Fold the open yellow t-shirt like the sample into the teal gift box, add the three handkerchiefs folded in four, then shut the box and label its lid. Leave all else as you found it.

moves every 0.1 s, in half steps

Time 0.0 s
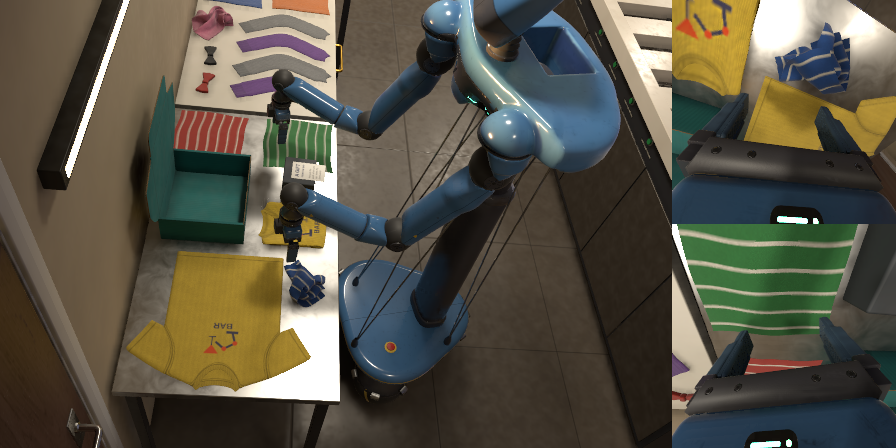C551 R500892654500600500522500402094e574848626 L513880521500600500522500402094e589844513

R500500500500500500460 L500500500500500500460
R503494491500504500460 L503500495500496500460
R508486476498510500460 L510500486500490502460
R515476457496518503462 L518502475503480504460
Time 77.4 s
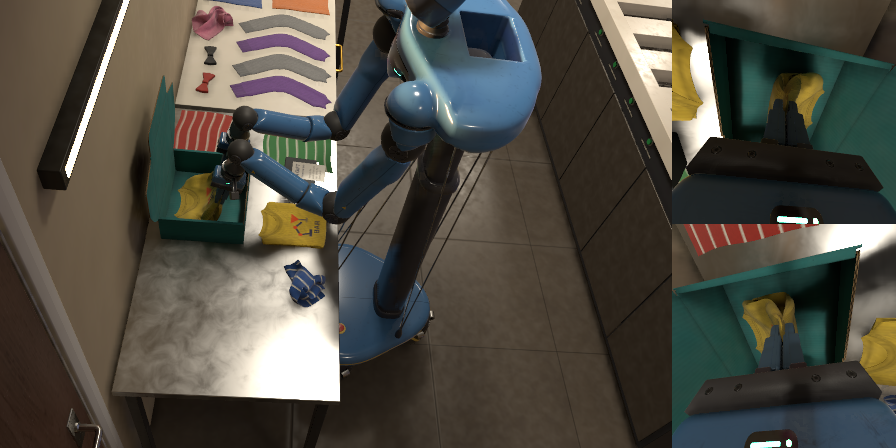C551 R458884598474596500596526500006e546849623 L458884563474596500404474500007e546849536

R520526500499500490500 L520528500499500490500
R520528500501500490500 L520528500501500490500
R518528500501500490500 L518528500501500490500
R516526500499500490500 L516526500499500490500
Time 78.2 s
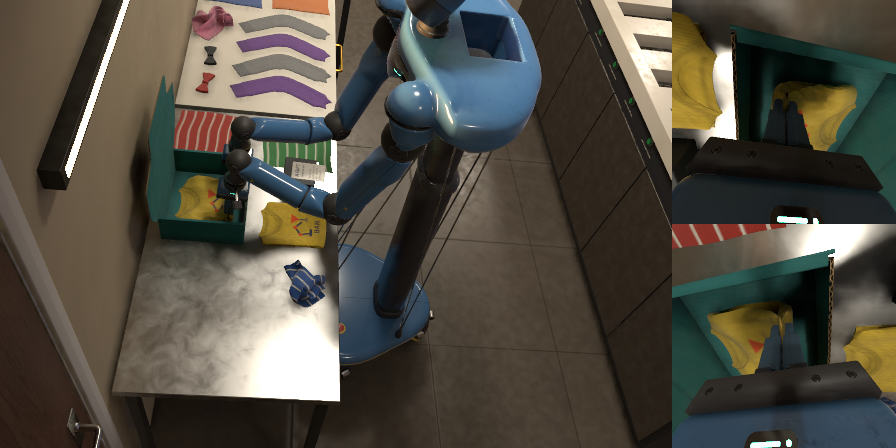C551 R465896598488599500599512500006e547849623 L465896563488599500401488500007e547849536

R510522499499500494500 L510522499501500494500
R510522501501500494500 L508522501499500494500
R508520501501500494500 L508520501499500494500
R506518499500500496500 L508518501500500496500
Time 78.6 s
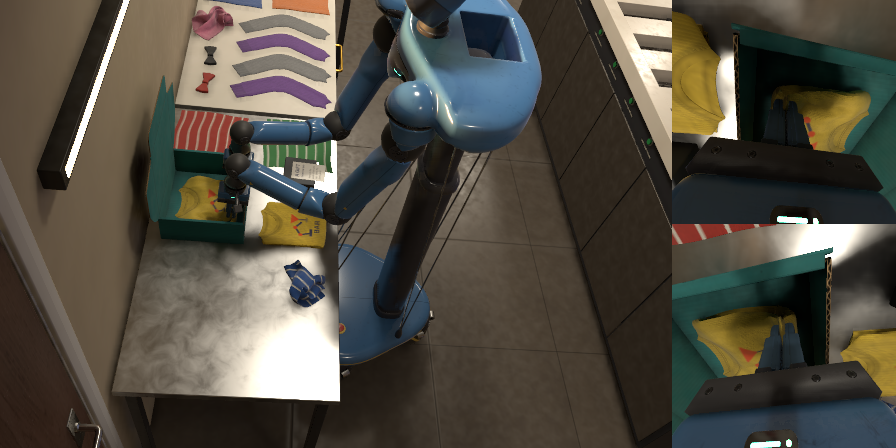C551 R467901598492600500600508500006e547849624 L467901563492600500400492500007e546849536

R506518501500500496500 L506520501500500496500
R506516501500500496500 L504516500500500496500
R504510500498500496500 L504508500
L502504500500500498500
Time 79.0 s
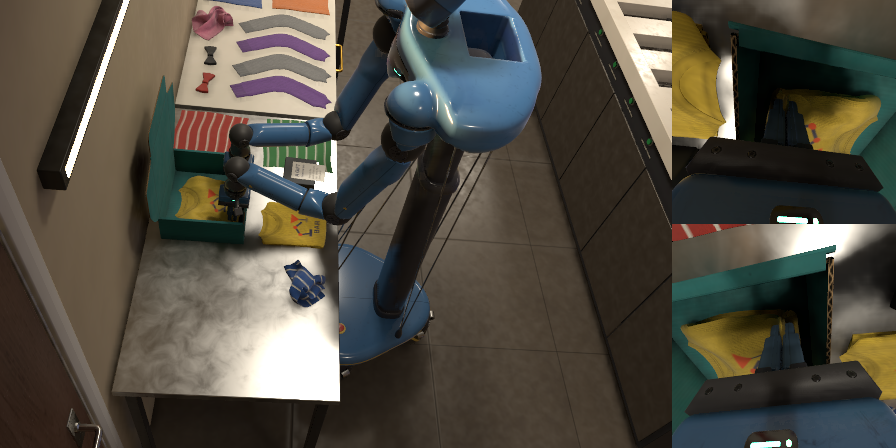C551 R468904598495600500600505500006e547849624 L468904563494600500400494500007e546849536

hold
R500500500
hold
R500500500500500500516 L502500498500500500516
hold
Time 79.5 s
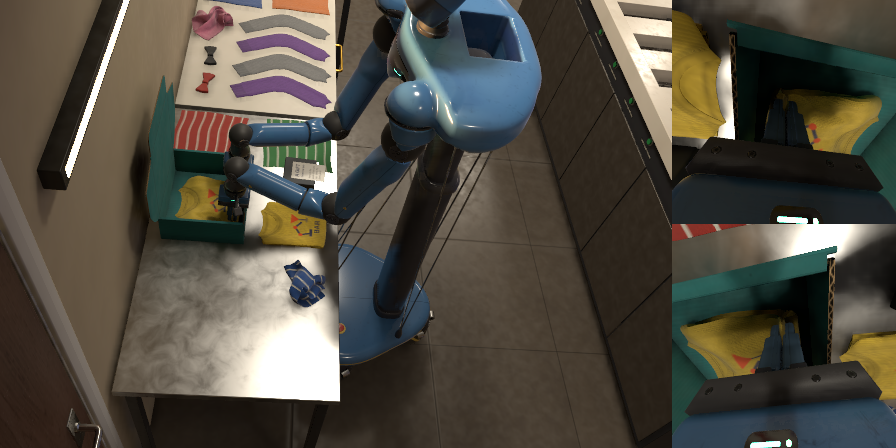C551 R468904598495600500600505500006e546849624 L468904563495600500400495500007e546849536

L500500500
hold
hold
hold
hold
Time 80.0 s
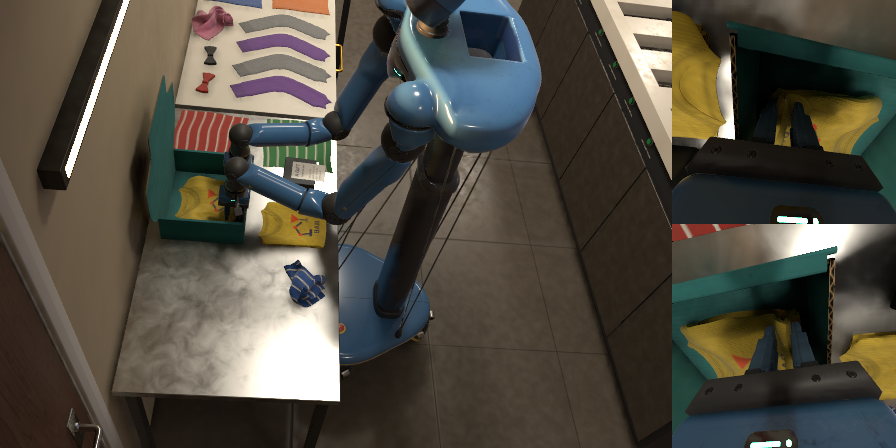C551 R468904598495600500600505500022e546849624 L468904563495600500400495500023e546849536

hold
R500492500 L500492500
R500484500 L500482500
R500474500 L500474500
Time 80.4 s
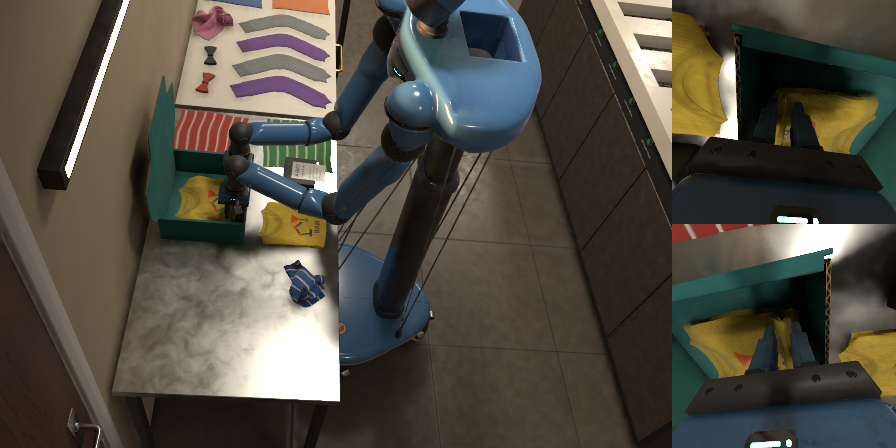C551 R468901598495600500600505500022e546849624 L468901563495600500400495500023e546849536

R500466500 L500468500
R500464500 L500464500
R498462500 L498462500
R494462499502500504500 L492462499500500502500
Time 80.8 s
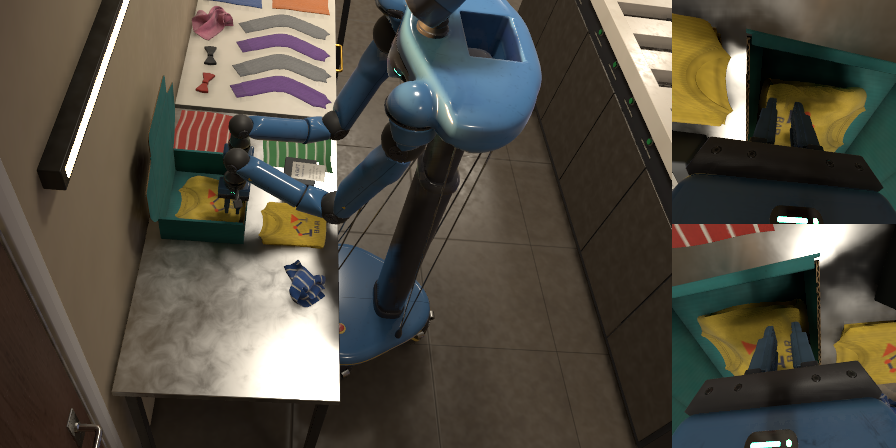C551 R467893598494600500600506500022e545849623 L467893563494600500400494500023e545848536

R486462501501500506500 L486460501499500506500
R472462499499500508500 L474460502499500508500
R460460500499500510500 L462462500501500510500
R462466500501500508500 L462470500501500508500
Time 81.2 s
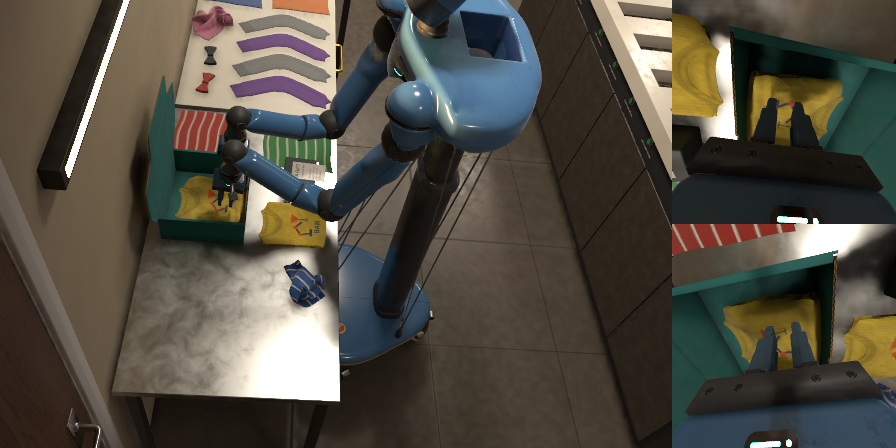C551 R461885598488599500599512500022e542847622 L461885563488599500401488500023e542847537

R472478499501500506500 L470476501499500506500
R484488500 L484486498
hold
L500500500
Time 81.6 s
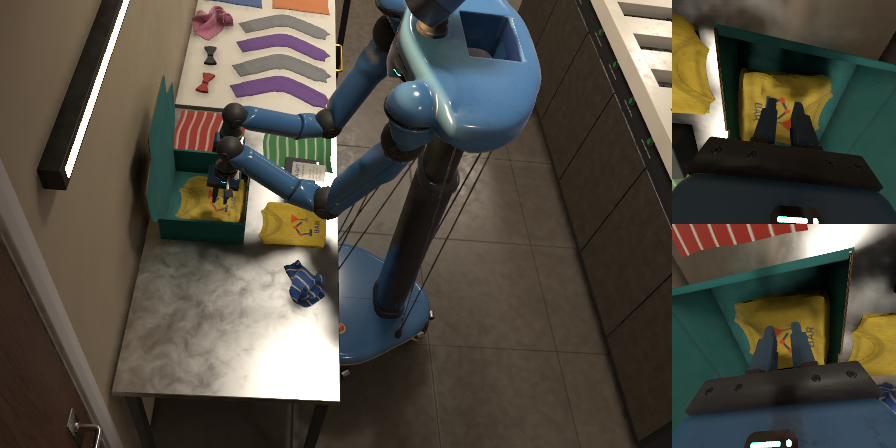C551 R458883598486599500599514500022e539846622 L458883562486599500401486500023e539846538

hold
R500502498 L498500500
R488510499500500498500 L490508501500500498500
R476518500498500496500 L478518500500500496500
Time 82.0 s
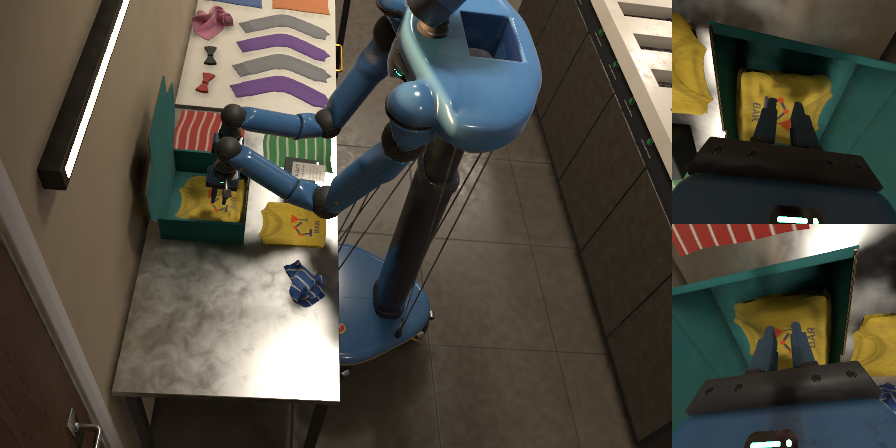C551 R456884598487599500599513500022e538846621 L456884563487599500401487500023e538845538

R464528499499500492500 L464530499501500494500
R456536500501500490500 L454536500501500492500
R454538500501500490500 L454538502499500490500
R460536498499500492500 L460536502499500490500
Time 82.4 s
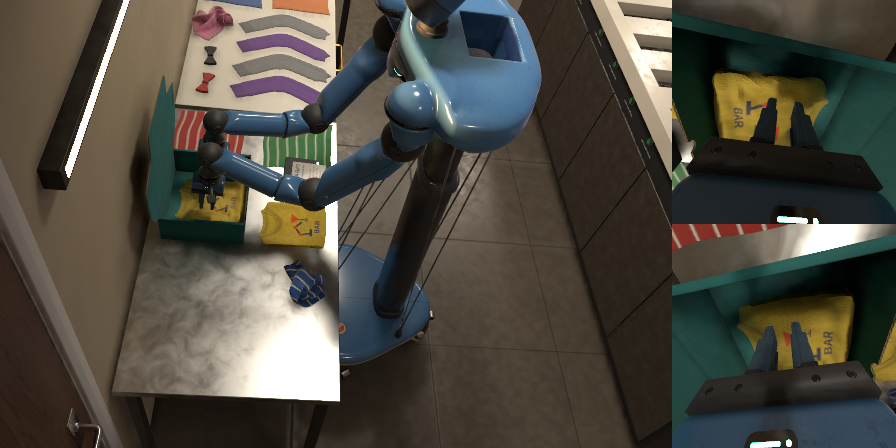C551 R447892597495600500600505500022e528840620 L447892563494600500400494500023e528840540

R472532499499500492500 L472532501501500490500
R480528500499500492500 L480528500501500492500
R488526499 L488526499500500496500
R494524499500500498500 L494526499500500498500
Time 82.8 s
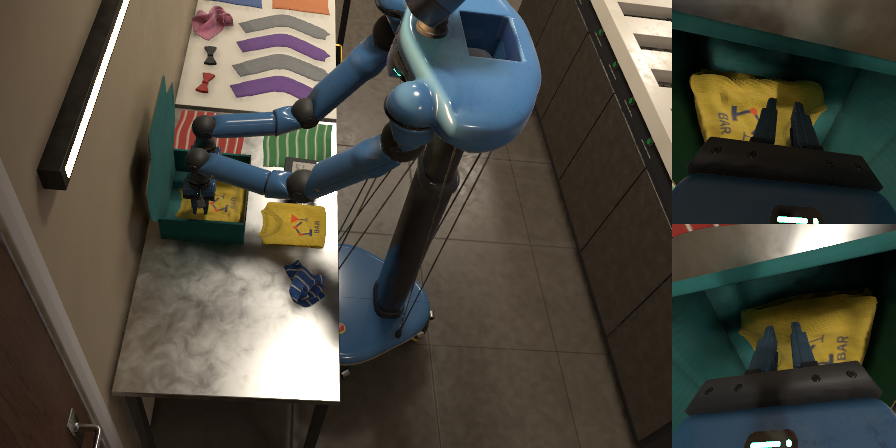C551 R443899597500600500600500500022e520834618 L442899562500600500400500500023e520833541

R496524500 L498524500
R496522500 L498522500
R498524502 L498522502
R498522502 L498522502
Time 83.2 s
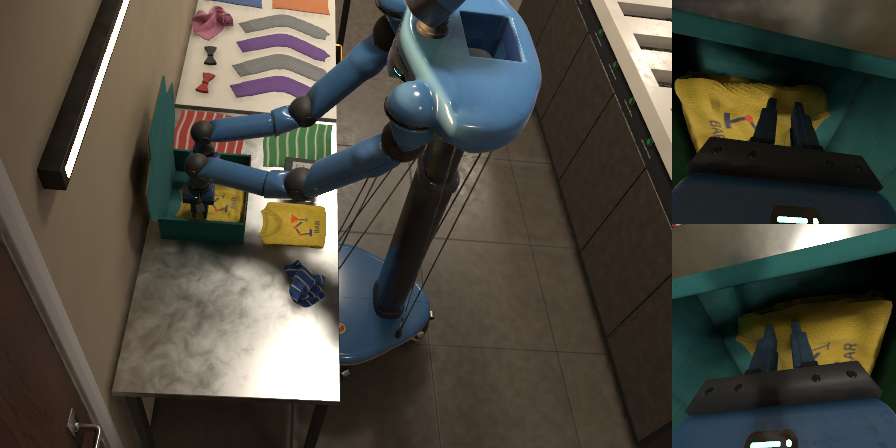C551 R442904598500600500600500500022e518833618 L442904563500600500400500500023e518832542

R498520500 L498520500
R500516500 L498516500
R500512500 L500512500
R500508500 L500508500
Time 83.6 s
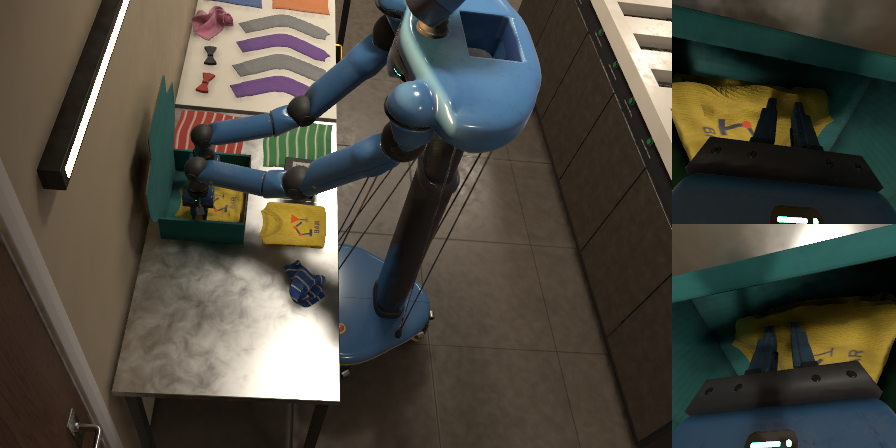C551 R442908597500600500600500500022e517832618 L442908563500600500400500500023e517831542

L500504500
hold
hold
R498502500 L498500500
R496502500 L496500500
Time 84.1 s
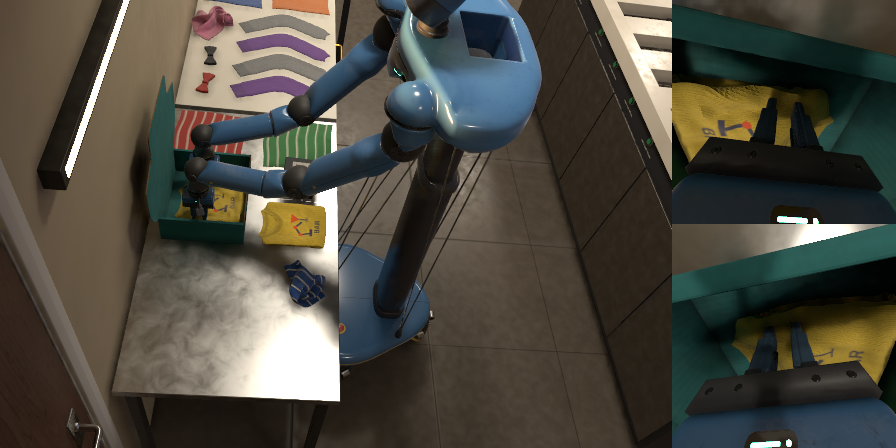C551 R442908597500600500600500500022e517831618 L441908563500600500400500500023e516830542

R494500499 L492498501
R490498499 L490498501
R488498501 L490500499
R490500501 L490500499
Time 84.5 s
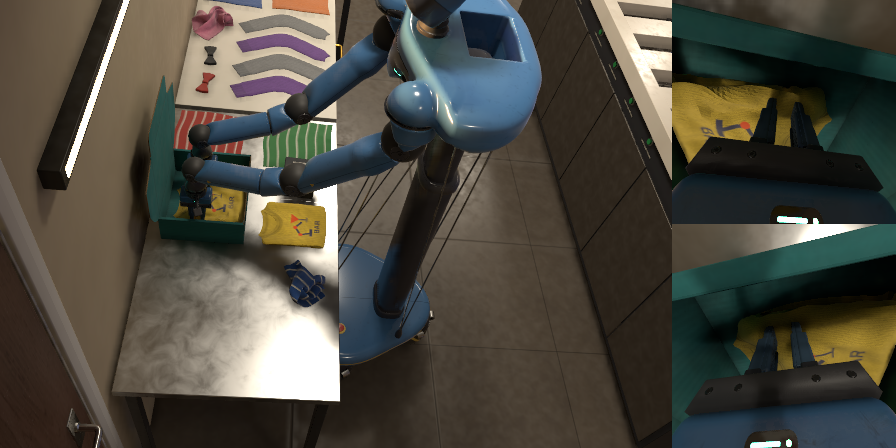C551 R440908597500600500600500500022e514829617 L440908563500600500400500500023e514828542

R492500499 L490500501
R490498499 L492500499
R490498501 L490500499
R490500501 L490500501
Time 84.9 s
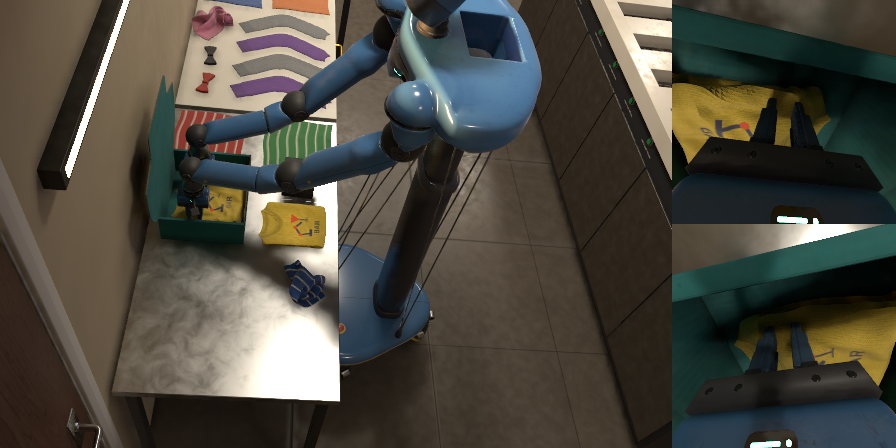C551 R438908598500600500600500500022e512826617 L437908563500600500400500500023e511825543

R490500499 L492500501
R494500499 L494498499
hold
L500500500
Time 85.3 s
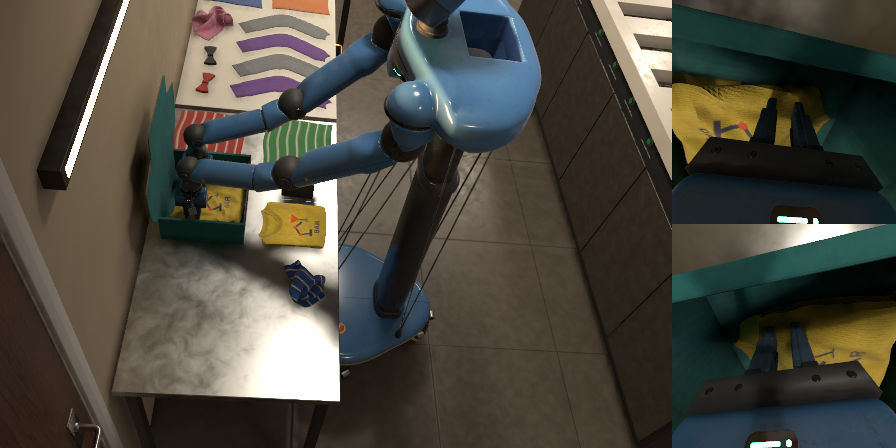C551 R436908597500600500600500500022e510824616 L436908563500600500400500500023e509823543

hold
hold
R500492500 L500492500
R500482500 L500482500
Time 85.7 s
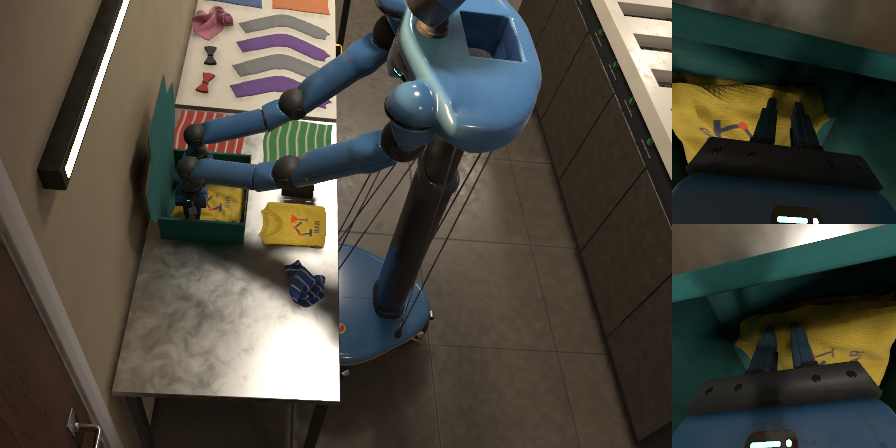C551 R436907597500600500600500500022e510825616 L436908563500600500400500500023e509823543

R500470500 L500470500
R502462500 L502460500
R502456500 L502454500500500502500
R502452500500500504500 L504452498500500504500
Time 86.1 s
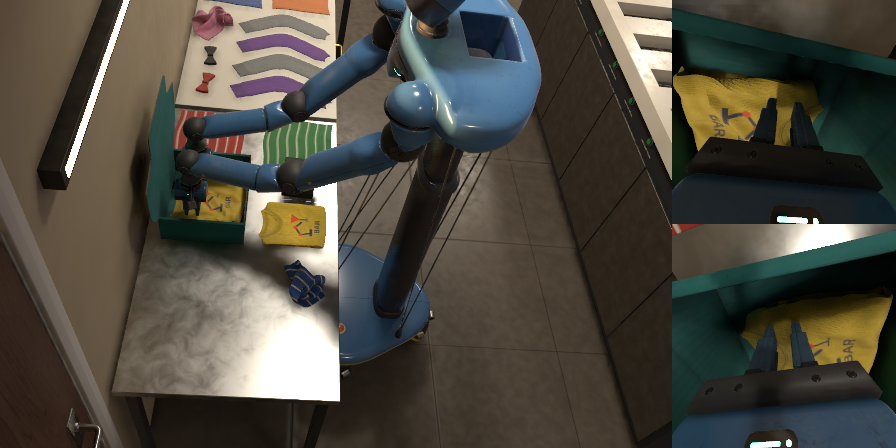C551 R436899597500600500600500500022e513827617 L436900563499600500400499500023e513827542

R510450499501500508500 L508450499499500506500
R520448500501500510500 L518448500499500510500
R528446499501500512500 L530446501501500512500
R536444499501500512500 L538444500501500512500
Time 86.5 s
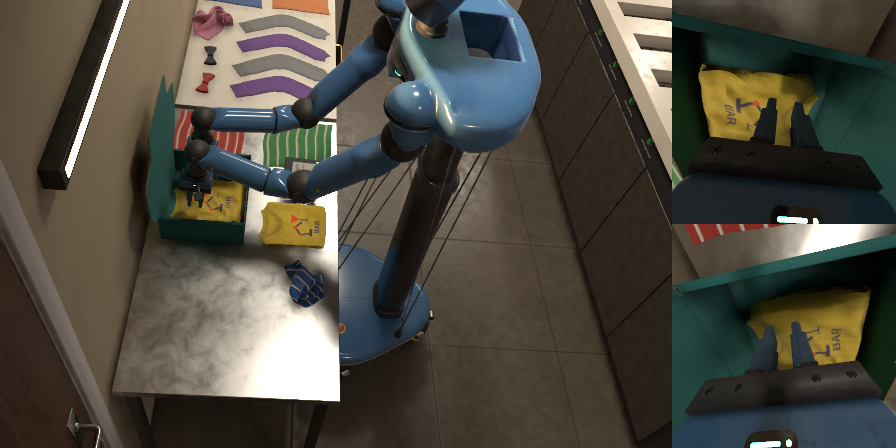C551 R440888597492600500600508500022e522835618 L440888563492600500400492500023e521835541

R534454501499500510500 L534452499499500510500
R526466500499500506500 L526466500499500508500
R514484499 L512484501
hold
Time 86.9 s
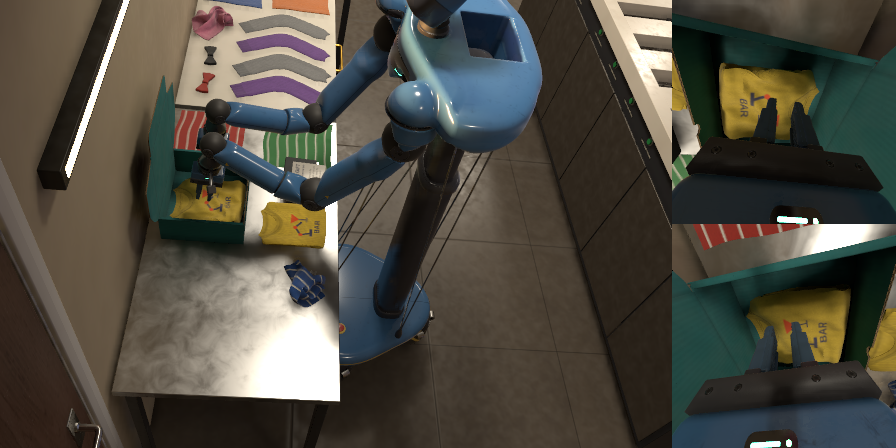C551 R446880597486599500599514500022e528840619 L445880563485599500401485500023e528840540

R500502500500500500500
hold
hold
hold
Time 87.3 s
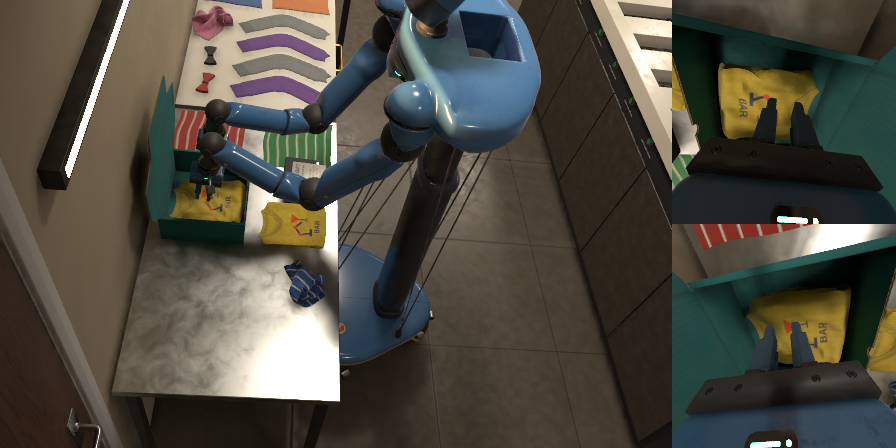C551 R445880597486599500599514500022e528840619 L445880563486599500401486500023e528840540

R500498500
L502498500
hold
hold
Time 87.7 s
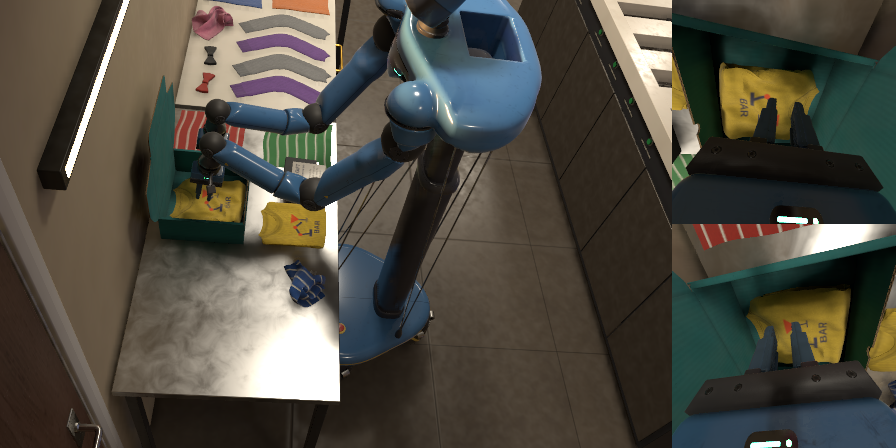C551 R445880597486599500599514500022e528840619 L445880563486599500401486500023e528840540

hold
B500499499
B500494489
B501486473
